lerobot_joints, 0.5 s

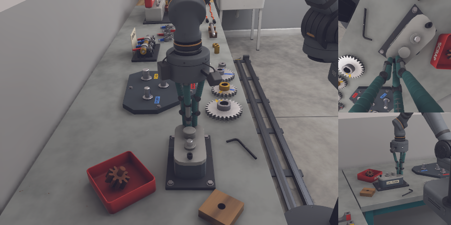R joints -4 -12 31 105 -13 51 10, 566 110 79, 0 0 -100, 14 99 0, 12. Torso joints 793. Camera 569 751 520, 6 -84 -54, -100 -4 -5
{"j1.pos": -4.1, "j2.pos": -11.5, "j3.pos": 31.0, "j4.pos": 105.2, "j5.pos": -13.2, "j6.pos": 51.2, "j7.pos": 9.8, "grip.pos": 9, "t1.pos": 792.6}

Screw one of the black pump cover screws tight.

{"j1.pos": -13.3, "j2.pos": 1.4, "j3.pos": 30.8, "j4.pos": 105.7, "j5.pos": -13.5, "j6.pos": 50.8, "j7.pos": 74.1, "grip.pos": 0, "t1.pos": 792.6}
